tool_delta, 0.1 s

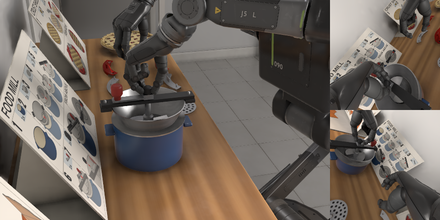R -85 385 1008, 0 100 0, -68 0 -73, 34, tips 15 22 124, 24 71 126, 6 71 125, -10 40 66, -21 40 59. L -39 380 784, 0 100 1, 95 0 -30, 13, tips 15 -31 124, 24 -59 125, 6 -58 124, -10 -43 56, -22 -41 51. Base. Camera 556, 0 49 87, 100 0 0

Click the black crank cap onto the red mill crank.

R500500500500500500501t500499500m500501500r500500500l500500500 L500501504499500500503t500500499i500497500m500496501r500500500l501501501
